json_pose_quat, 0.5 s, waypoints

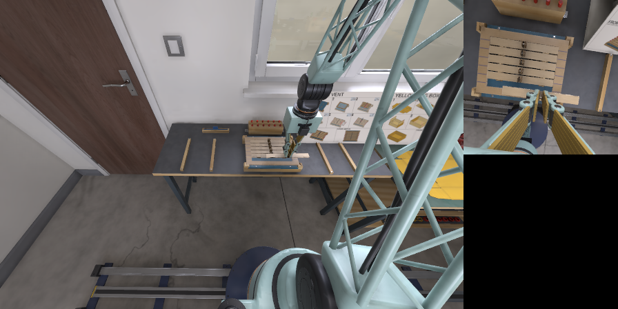R 567 -78 114, 0 -3 -100, -1 -100 3, 10. Base. Head 0 50. Camera 57 210 707, 64 0 -77, 0 -100 0
{"arm": {"position": [0.567, -0.078, 0.114], "rotation": [0.015, 1.000, -0.004, 0.001], "gripper": 0.010}, "base": [0.000, 0.000, 0.000], "head": [0.000, 0.877]}

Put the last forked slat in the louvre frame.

{"arm": {"position": [0.574, -0.010, 0.092], "rotation": [0.000, 1.000, -0.004, -0.005], "gripper": 0.001}, "base": [0.000, -0.001, 0.000], "head": [0.009, 0.877]}
